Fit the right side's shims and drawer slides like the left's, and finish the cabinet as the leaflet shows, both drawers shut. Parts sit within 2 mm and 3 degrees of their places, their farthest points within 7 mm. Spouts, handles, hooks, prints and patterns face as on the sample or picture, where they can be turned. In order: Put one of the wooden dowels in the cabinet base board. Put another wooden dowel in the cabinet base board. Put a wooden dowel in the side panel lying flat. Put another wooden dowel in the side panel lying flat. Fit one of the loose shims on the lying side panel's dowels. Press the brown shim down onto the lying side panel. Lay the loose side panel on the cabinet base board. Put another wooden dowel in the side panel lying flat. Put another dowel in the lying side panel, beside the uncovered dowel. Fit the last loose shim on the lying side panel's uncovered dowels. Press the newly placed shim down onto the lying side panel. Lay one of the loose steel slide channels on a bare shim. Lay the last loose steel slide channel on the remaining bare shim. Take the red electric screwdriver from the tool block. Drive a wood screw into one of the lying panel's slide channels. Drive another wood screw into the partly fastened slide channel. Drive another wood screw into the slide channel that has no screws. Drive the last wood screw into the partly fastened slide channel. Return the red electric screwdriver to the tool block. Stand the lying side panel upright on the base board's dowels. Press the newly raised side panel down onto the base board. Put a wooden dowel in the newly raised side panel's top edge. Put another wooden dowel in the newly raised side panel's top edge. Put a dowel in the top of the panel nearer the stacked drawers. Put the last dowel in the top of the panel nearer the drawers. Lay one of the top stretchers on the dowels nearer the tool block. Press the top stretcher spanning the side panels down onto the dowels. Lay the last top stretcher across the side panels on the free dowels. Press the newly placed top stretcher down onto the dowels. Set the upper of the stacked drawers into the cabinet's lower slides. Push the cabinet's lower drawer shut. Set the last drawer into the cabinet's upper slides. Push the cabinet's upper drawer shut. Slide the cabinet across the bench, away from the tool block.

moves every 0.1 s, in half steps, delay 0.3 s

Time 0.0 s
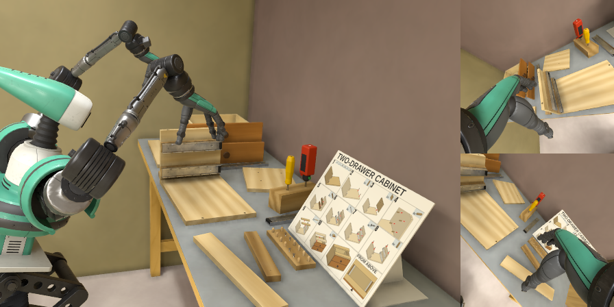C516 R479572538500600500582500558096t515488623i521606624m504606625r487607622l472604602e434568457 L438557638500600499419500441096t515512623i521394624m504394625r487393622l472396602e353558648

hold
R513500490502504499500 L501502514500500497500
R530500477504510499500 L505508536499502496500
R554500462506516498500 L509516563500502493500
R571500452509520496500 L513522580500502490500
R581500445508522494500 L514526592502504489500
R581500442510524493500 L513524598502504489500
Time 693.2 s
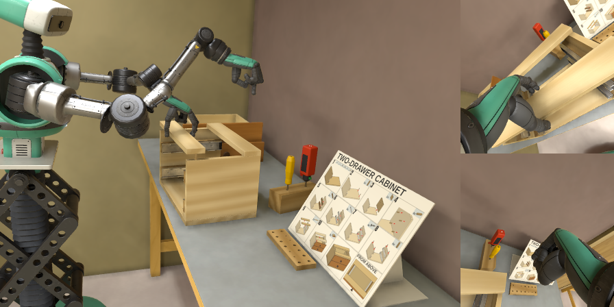C516 R519547591533594500594467502000t521544581i518548625m506544574r490540566l478539560e435560539 L461591620497600505406499465075t515498625i524409625m506408626r490461564l478460558e399559683

L500462500r500499501e501464502
L500474500r500500501
hold
L500498500
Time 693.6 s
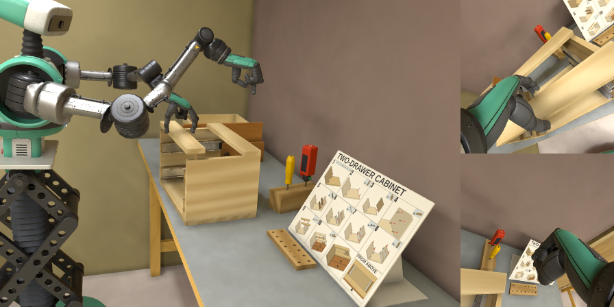C516 R519547591533594500594467502000t521544581i518548625m506544574r490540566l478539560e435560539 L460585620498600505406499465075t515498625i524409625m506408626r490460565l479461560e399552684

L500498500
Li500499500
Lt516492501i500491498m500497500r500500501
Lt544467494i501475492m500482500r499500516l500500505
Lt555441477i502463484m499461493r496474548l496492528
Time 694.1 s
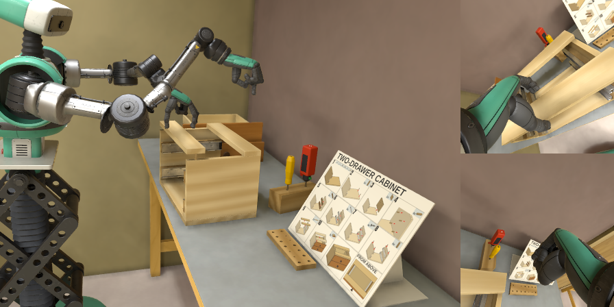C516 R519547591533594500594467502000t521544581i518548625m506544574r490540566l478539560e435560539 L461583620497600505406499465075t515498625i524408625m506408626r490460566l479461560e400551684

Lt536425460i502462477m498454484r492423546l488458543
Lt498429455i501478484m498465482r493403515l479425523
Lt482456472i501490492m499483488r497428486l485427495
Lt485482490i500495495m500490491l494465487
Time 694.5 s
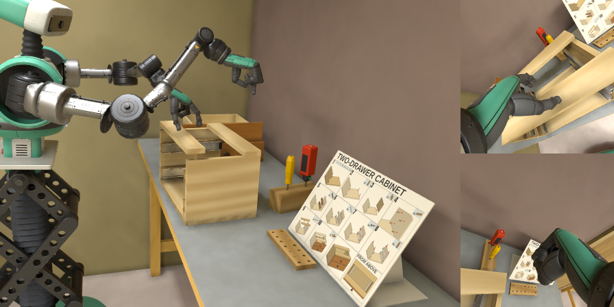C516 R519547591533594500594467502000t521544581i518548625m506544574r490540566l478539560e435560539 L461583620497600505406499465050t578429595i526365606m505362616r484409621l469438602e400551684

Lt495498501i497508507m500503502r500490491l499492493
Lt496512509i491537524m499544519r500518511l500503502
Lt488526512i491570527m500591504r504571514l506538513
Lt478539507i496580513m502592465r507596480l516572495
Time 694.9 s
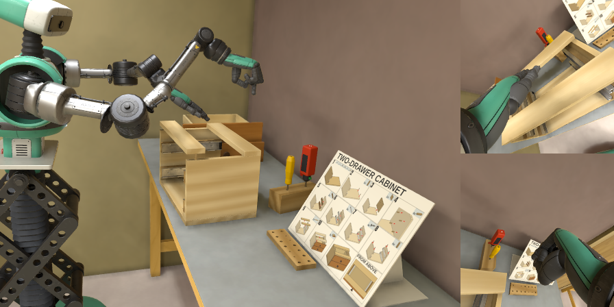C516 R519547591533594500594467502000t521544581i518548625m506544574r490540566l478539560e435560539 L461583620497600505406499465025t560400578i524365606m504355610r483359602l459384592e400551684

Lt469544497i499552501m502555454r506571453l517568466
Lt477531494i500520497r503527454l504537460
Lt487517494i500504499
Lt495503496i500504499m500501494r500500492l504500493
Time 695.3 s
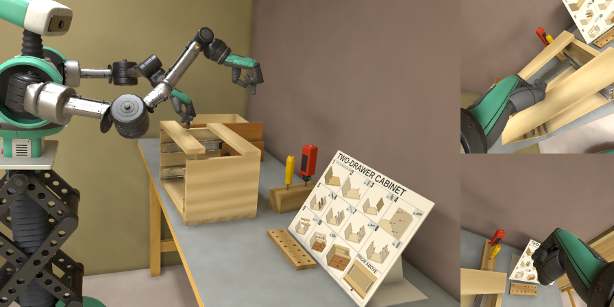C516 R519547591533594500594467502000t521544581i518548625m506544574r490540566l478539560e435560539 L461583620497600505406499465000t532445586i517448626m506456583r490459579l473461576e400552684

R497500500500498500500 L498500501t498502499m500500495l502499496
R485510494500492500500 L496500508500508497500t498502499r500500499l501499496
R473520488500482500500 L492500519500516497500
R460530483500472500500 L488498527501524494500t498500498
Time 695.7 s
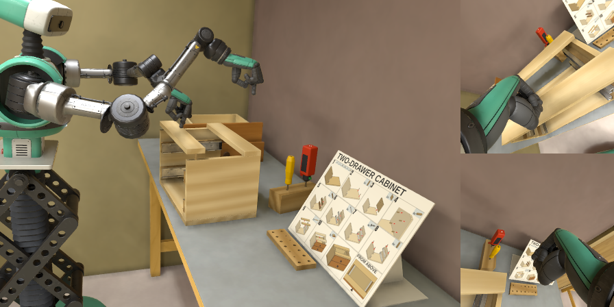C516 R519547591533594501594467503000t521544581i518548625m506544574r490540566l478539560e435561539 L460583620497600505406499465000t524454582i517451625m506457576r490460566l478462562e400552684

R452536479503466500500 L485498534500530493500
R446542478501464502500 L483500538498534491500t499500499
R445542476501462502500 L481500539498536491500
R446542478500462500500 L481498539498536491500
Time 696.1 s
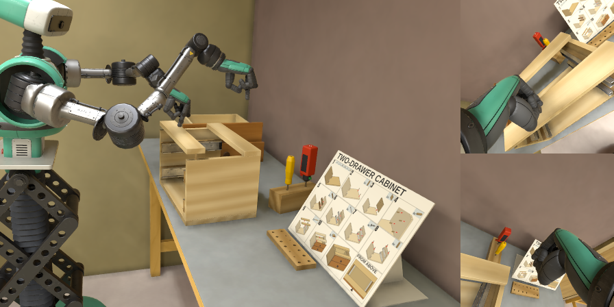C516 R510554588532594508592467522000t521544581i518548625m506544574r490540566l478539560e431568529 L458583626503600505401504484000t521456581i517452625m506457575r490460566l478461559e395553693

R448544477500462500500 L481500539498536491500
R448544477501462502500 L483500540498534491500
R448544477501462502500 L483500540497534492500e436506558
R448542477501462502500 L484500539497536492500
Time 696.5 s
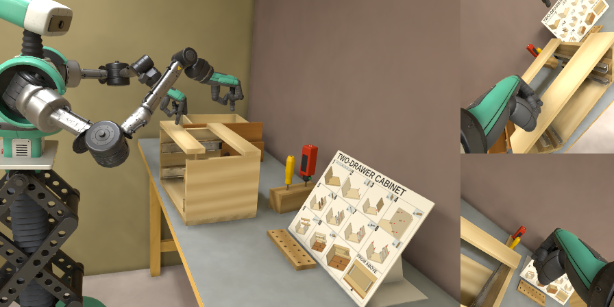C516 R501562584530594514584467543000t521544581i518548625m506544574r490540566l478539560e422576515 L456583633510599503401510506000t521456580i517452625m506457575r490460566l478461559e385556706

R448544477500462500500 L485500541495536494500
R448544477500462500500 L484500542495536494500
R448544477500464503500 L484500542495536494500
R449544478500464503500 L483502540495536494500
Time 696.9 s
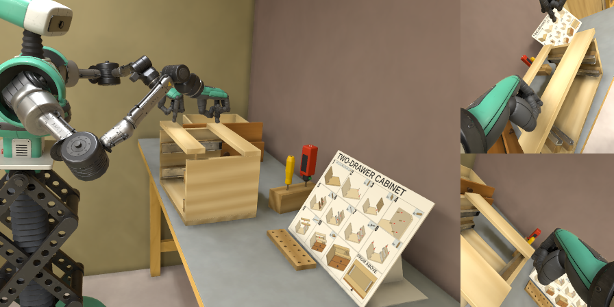C516 R489571580525594522570467564000t521544581i518548625m506544574r490540566l478539560e411579503 L453583641516599498406516531000t521456580i517452625m506457575r490460566l478461559e372558717

R452542479501466502500e456502468 L485500541492534493500
R464544482501472502500e465502476 L485500541492534493500
R477540490498482501500 L487500542494536495500
R489528496498492501500 L487502542494536495500
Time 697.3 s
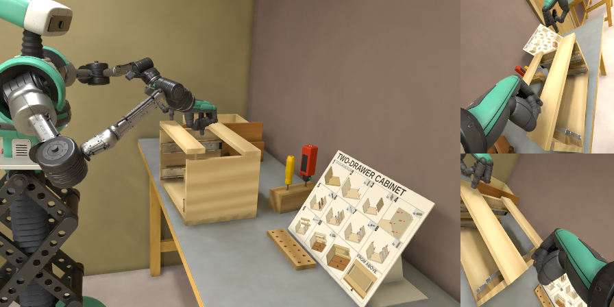C516 R477581576517594528549467581000t521544581i518548625m506544574r490540566l478539560e401580495 L449583650520597488419523555000t521456580i517452625m506457575r490460566l478461559e359559723

L488500541494536495500
L487502540492534496500
L487502537493532498500
L490512527495526496500
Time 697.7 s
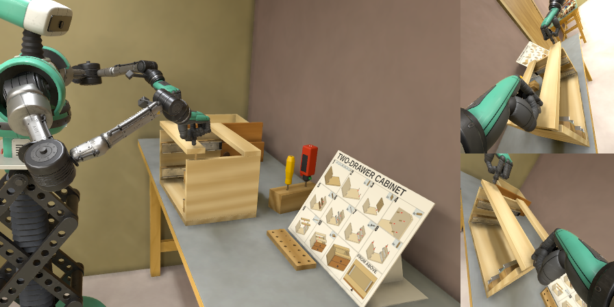C516 R475586575515595529545468583000t521544581i518548625m506544574r490540566l478539560e398581493 L447583657520596480434528570000t521456580i517452625m506457575r490460566l478461559e351560726

L493518518496516498500
L496516508498508501500
L500506503
hold
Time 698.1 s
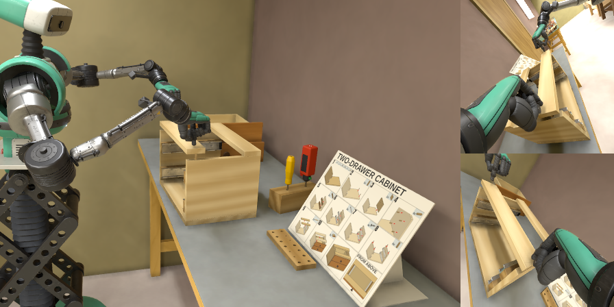C516 R475586575515595529545468583000t521544581i518548625m506544574r490540566l478539560e398581493 L445585663518594472449533579000t521456580i517452625m506457575r490460566l478461559e349563726

hold
hold
hold
hold
hold
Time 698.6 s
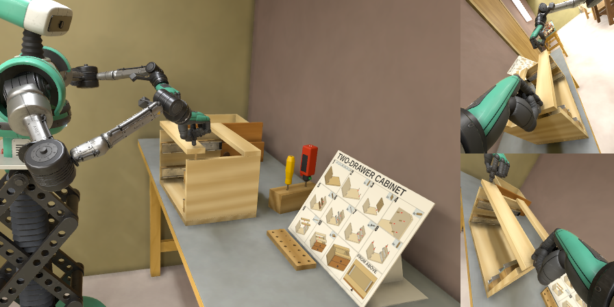C516 R475586575515595529545468583000t521544581i518548625m506544574r490540566l478539560e398581493 L445586664517595472449533580000t521456580i517452625m506457575r490460566l478461559e349563726

hold
R500508500 L500508500
R500516500 L500516500
R500520500 L500522500
R500520500 L500520500
R500518500i499500500 L500516500
L502510499500500500500
L502508499
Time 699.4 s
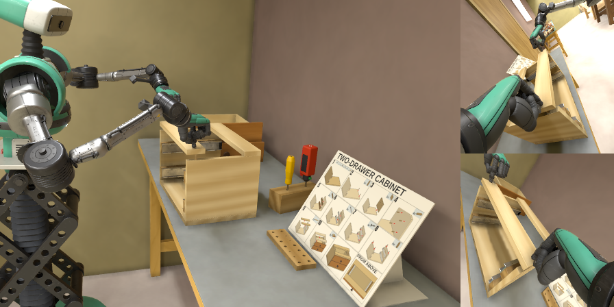C516 R475588575515594529545467583000t521544581i518548625m506544574r490540566l478539560e397582493 L444589663517594472449533580000t521456580i517452625m506457575r490460566l478461559e349564726

hold
L502510499
R503518500 L502518499
R503522500 L502524499
L502522499
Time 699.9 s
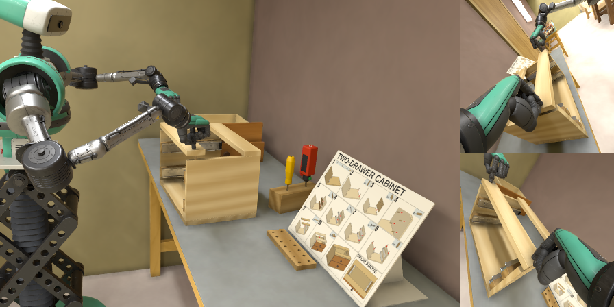C516 R475589575515594529545467583000t521544581i517548625m506544574r490540566l478539560e397582493 L444589664518594472450534580000t521456580i517452625m506457575r490460566l478461559e348564726

R503518500 L502518499
hold
R503516500
L502518499
